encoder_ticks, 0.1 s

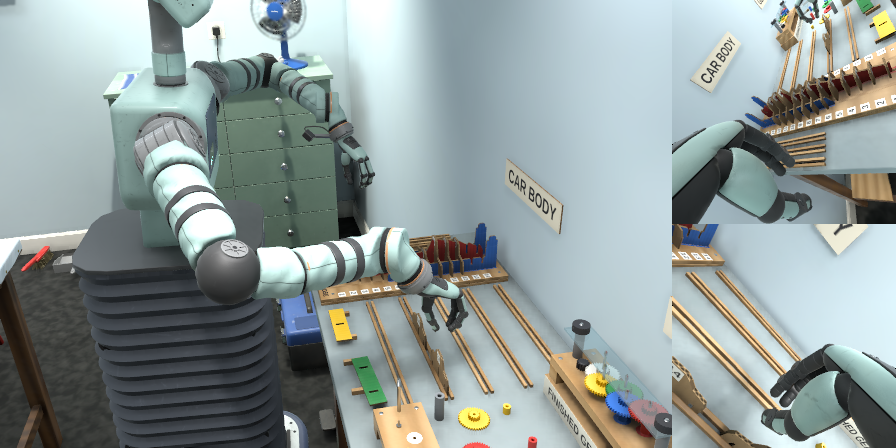R joints 30 72 -40 104 61 -55 56, 502 -355 70, 3 0 -100, 100 8 3, 13, tips 13 26 104, 18 52 106, 3 52 105. L joints 52 78 -59 129 78 -53 38, 407 192 137, 0 0 -100, -70 71 0, 30, tips 12 -18 105, 18 -60 106, 4 -61 105. Torso joints 286. Base. Camera 265 -1309 751, 5 90 -43, 100 -8 -5
2391,2868,1595,3235,2747,1417,2680,13,13,26,104,18,52,106,3,52,105,2637,2938,1374,3511,2931,1443,2478,30,12,-18,105,18,-60,106,4,-61,105,286,0,0,2048

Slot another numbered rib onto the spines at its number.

2352,2915,1604,3221,2771,1487,2621,13,13,26,104,18,52,106,3,52,105,2637,2937,1374,3510,2932,1443,2477,30,12,-18,105,18,-60,106,4,-61,105,286,0,0,2048
